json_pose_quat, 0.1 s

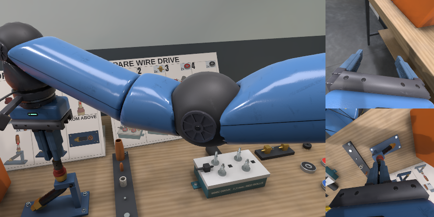R 619 161 174, 0 0 -100, 58 82 0, 8. L 411 368 -19, 63 53 -57, 64 -77 0, 94. Base. Camera 177 168 479, 74 -48 -47, -54 -84 -1
{"right": {"position": [0.619, 0.161, 0.174], "rotation": [0.001, 0.302, 0.953, -0.001], "gripper": 0.008}, "left": {"position": [0.411, 0.368, -0.019], "rotation": [0.157, -0.833, -0.302, -0.435], "gripper": 0.094}, "base": [0.000, 0.000, 0.000]}

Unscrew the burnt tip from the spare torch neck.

{"right": {"rotation": [0.001, 0.066, 0.998, -0.001], "gripper": 0.000}}
